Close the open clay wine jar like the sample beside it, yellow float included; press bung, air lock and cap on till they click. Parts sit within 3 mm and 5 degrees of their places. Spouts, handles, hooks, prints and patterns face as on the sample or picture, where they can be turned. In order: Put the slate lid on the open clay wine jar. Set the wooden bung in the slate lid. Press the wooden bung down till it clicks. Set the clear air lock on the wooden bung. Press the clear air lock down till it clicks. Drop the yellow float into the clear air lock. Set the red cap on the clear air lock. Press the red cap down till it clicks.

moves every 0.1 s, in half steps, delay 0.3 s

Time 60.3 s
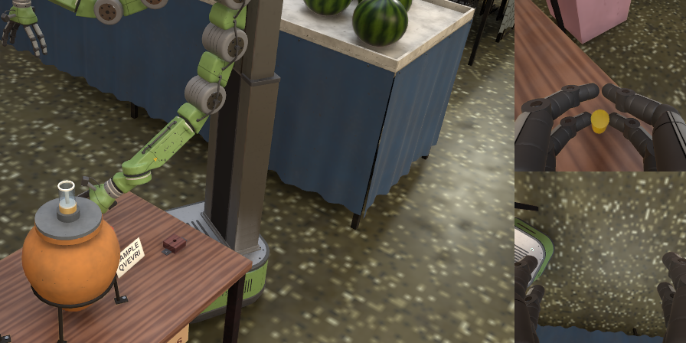C534 R318755784497600494411500545126t518426647i518574647m482574647r482426647e395711784 L390820634425564483477500597000t518506643i518494642m482485646r482516646e483733686

L500444500m500500501
L502462499m500502500r500498500
hold
Lt500499500m500503500r500497500
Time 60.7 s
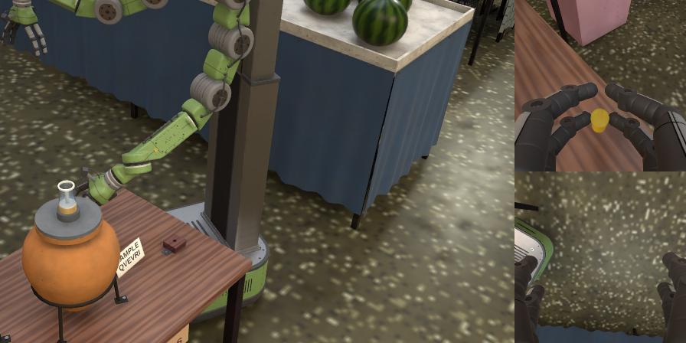C534 R319754784497600494411500545126t518426647i518574647m482574647r482426647e395711784 L390812635425564483477500597010t518514646i518488646m482483647r482517647e487733689

Lt500499500m500504499
Lr500496499
hold
Lm500504499
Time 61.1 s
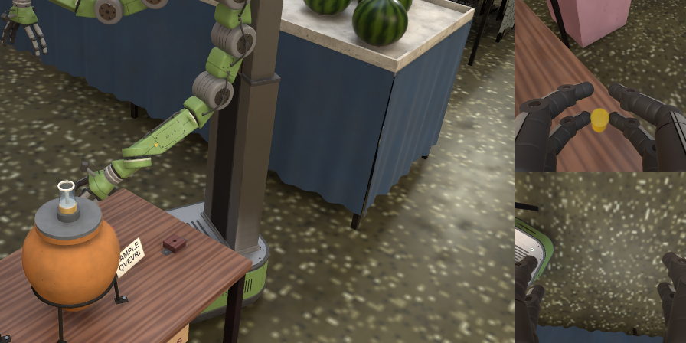C534 R318755784497600494411500545126t518426647i518574647m482574647r482426647e395711784 L390808635425564483477500597014t518515647i518485647m482483648r482517648e488732690

L503494498r500495498
L502474482500494500500m500505498
L503452462500488500500r500495498
L504430446500482500500r500495498
L508416438500480500500m500505498
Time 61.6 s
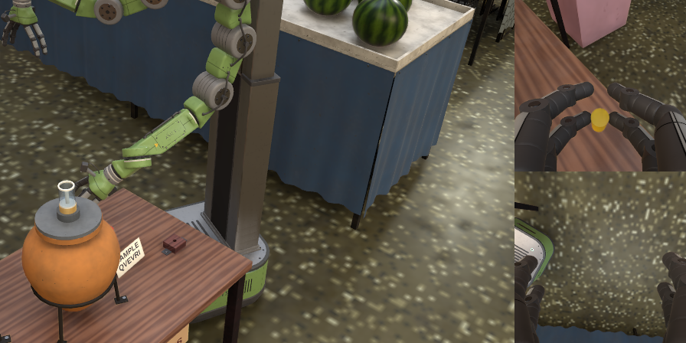C534 R318754784497600494411500545126t518426647i518574647m482574647r482426647e395711784 L390808634425564483477500597014t518515647i518485647m482483648r482517647e488732690

L510406437498480501500m500506498r500494498
L509406440498480501500
L509406440500478500500
L511404442500478500500
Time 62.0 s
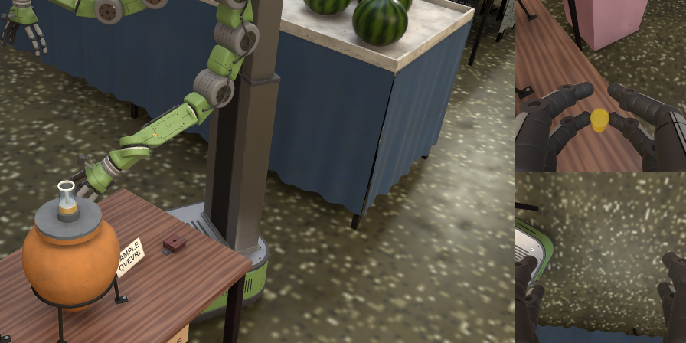C534 R318755784497600494411500545126t518426647i518574647m482574647r482426647e395711784 L391795624428564475467500594014t518515647i518485647m482484647r482516647e489730691

L513402442500480500500m500507498r500494498
L514404444500480500500
L513402442500480500500m500507497r500493498
L514402444499480498500
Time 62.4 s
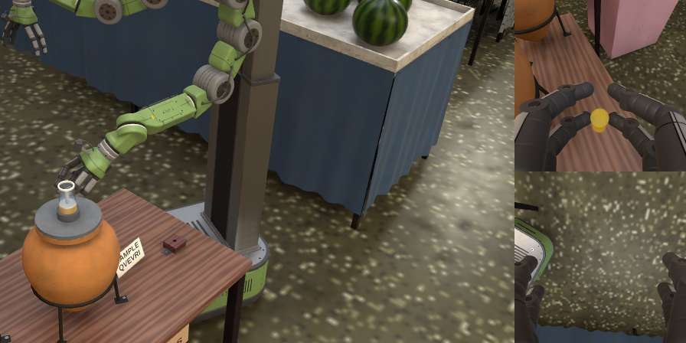C534 R318754784497600494411500545126t518426647i518574647m482574647r482426647e395711784 L392776611432564464453500588014t518515647i518485647m482484647r482516647e488726689

L517402444499480498500
L517404444500480500500m500507498
L518404441500480500500
L519406440500478500500r500492497
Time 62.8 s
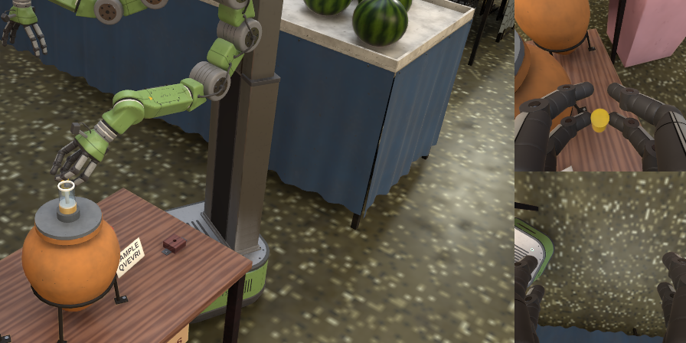C534 R318754784497600494411500545126t518426647i518574647m482574647r482426647e395711784 L395756599438564455441500581014t518515647i518485647m482484647r482516647e485721685

L521406439500478500500
L523408438500480500500m500508497
L525414434500480500500
L527420427500480500500
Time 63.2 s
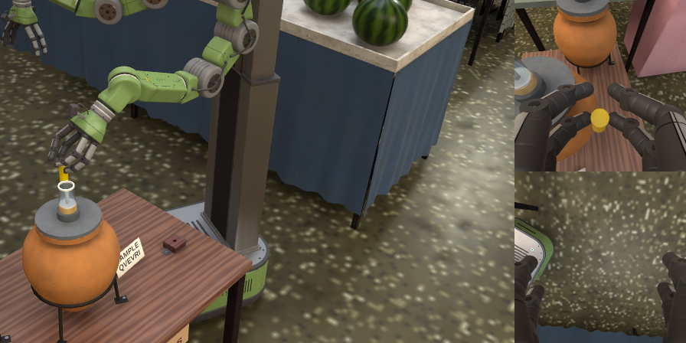C534 R318754784497600494411500545126t518426647i518574647m482574647r482426647e395711784 L398736587445564446430500571014t518515647i518485647m482484647r482516647e480716678

L528434422500482500500r500492497
L529452419500482500500m500509497
L526480428499486498500
L522502444499492498500
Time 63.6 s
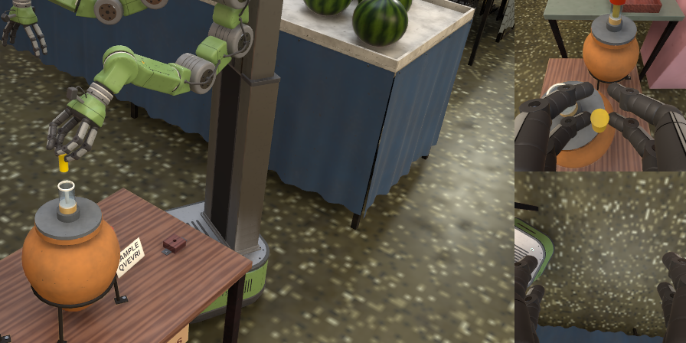C534 R318754784497600494411500545126t518426647i518574647m482574647r482426647e395711784 L403718573454564439420500560014t518515647i518485647m482484647r482516647e474708668

L514508468498496501500
L508502490r500491497
hold
hold
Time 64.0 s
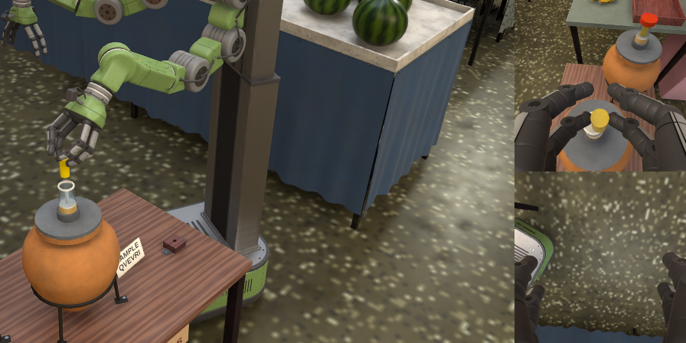C534 R318754784497600494411500545126t518426647i518574647m482574647r482426647e395711784 L408713557460565435415500552014t518515647i518485647m482484647r482516647e471702658

Lm500510497
hold
L501500502
L501500502
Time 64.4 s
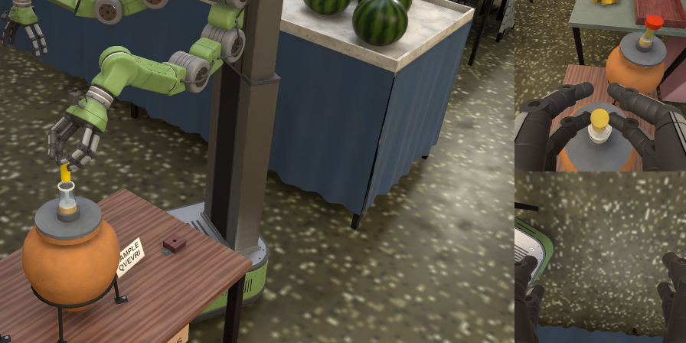C534 R319754784497600494411500545126t518426647i518574647m482574647r482426647e395711784 L408713556460564434414500552014t518515647i518485647m482484647r482516647e471702658

hold
hold
L501510502502500499500r500490497
L501522502503500498500m500510497
L501524502503500498500
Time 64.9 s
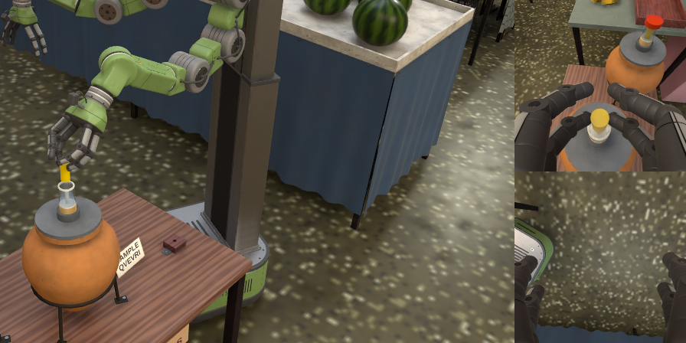C534 R319754784497600494411500545126t518426647i518574647m482574647r482426647e395711784 L408713556460564434414500552014t518515647i518485647m482484647r482516647e471702658

L502516499
L503512501m500511496
L503512501
L504518502
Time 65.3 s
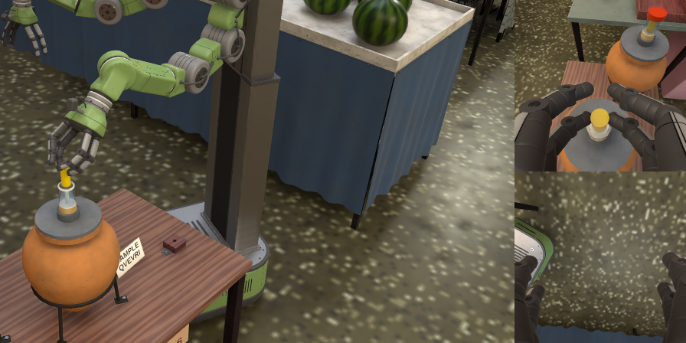C534 R319754784497600494411500545126t518426647i518574647m482574647r482426647e395711784 L408717556461566436414500552014t518515647i518485647m482484647r482516647e471703658

L503524501
L501530502
L501530502
L501518502r500489497
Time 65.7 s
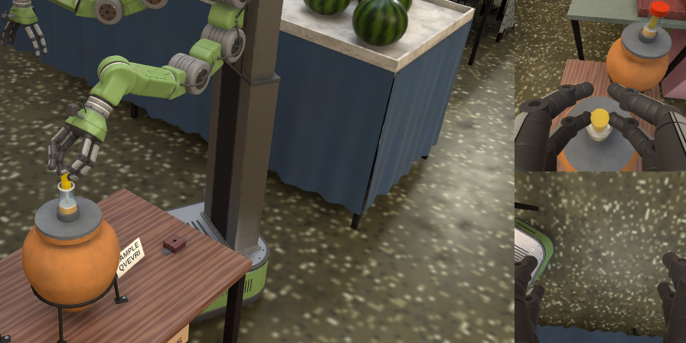C534 R319754784497600494411500545126t518426647i518574647m482574647r482426647e395711784 L408721556461566436414500552014t518515647i518485647m482484647r482516647e471704658

hold
Lr500489496
Lm500512495
Lt500503500i500497500m500509496r500492496
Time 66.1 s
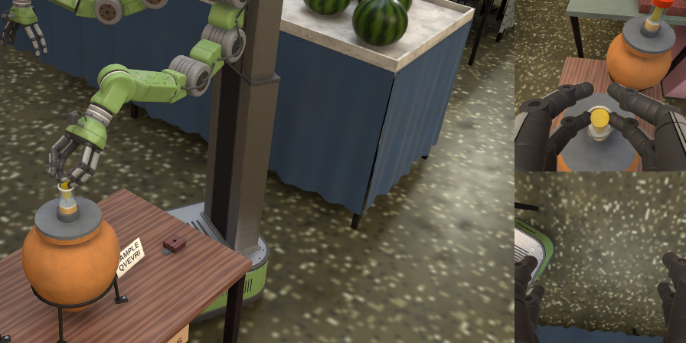C534 R319754784497600494411500545126t518426647i518574647m482574647r482426647e395711784 L408725556461566436414500552014t518515647i518485647m482484647r482515647e472706659

Lt500508500i500492500m500503496r500498497
Lt500513500i500487500m500495497r500506497
Lt500512500i500487500m500491498r500510498
Lt500508500m500489499r500512499
Lm500490502r500510502
